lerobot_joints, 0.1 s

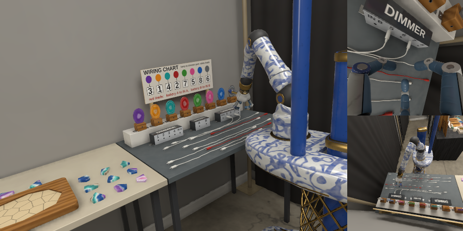R joints 18 37 -13 104 30 6 42, 587 -300 921, 47 -32 -82, -18 -95 27, 42, tips 0 -29 133, 25 15 133, -25 14 132. Torso joints 543. Base. Camera -492 943 1347, 81 -52 -26, -56 -82 -11
{"j1.pos": 18.1, "j2.pos": 37.0, "j3.pos": -13.0, "j4.pos": 103.9, "j5.pos": 29.8, "j6.pos": 6.0, "j7.pos": 41.6, "grip.pos": 30, "thumb_x.pos": 0.0, "thumb_y.pos": -28.6, "thumb_z.pos": 132.9, "index_x.pos": 25.3, "index_y.pos": 14.8, "index_z.pos": 132.7, "middle_x.pos": -25.3, "middle_y.pos": 14.5, "middle_z.pos": 132.4, "t1.pos": 543.0, "forward.pos": 0.0, "left.pos": 0.0, "turn_left.pos": 0.0}

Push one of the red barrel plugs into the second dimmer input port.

{"j1.pos": 4.0, "j2.pos": 42.1, "j3.pos": -33.6, "j4.pos": 99.7, "j5.pos": 33.9, "j6.pos": 12.9, "j7.pos": 56.2, "grip.pos": 30, "thumb_x.pos": 0.0, "thumb_y.pos": -28.5, "thumb_z.pos": 133.1, "index_x.pos": 26.1, "index_y.pos": 15.3, "index_z.pos": 132.7, "middle_x.pos": -25.8, "middle_y.pos": 14.8, "middle_z.pos": 133.1, "t1.pos": 543.0, "forward.pos": 0.3, "left.pos": 0.0, "turn_left.pos": 0.0}
